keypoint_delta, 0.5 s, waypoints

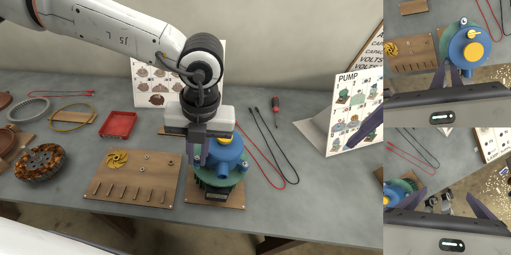R 351 252 147, 0 100 0, 70 0 -71, 128. L 14 377 233, 0 100 0, 99 0 -12, 18. Base. Head 15 48. Camera 560, 0 74 67, 100 0 0

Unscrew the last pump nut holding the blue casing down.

R500500500 L496500501496501480503501522 B500500500 E501500
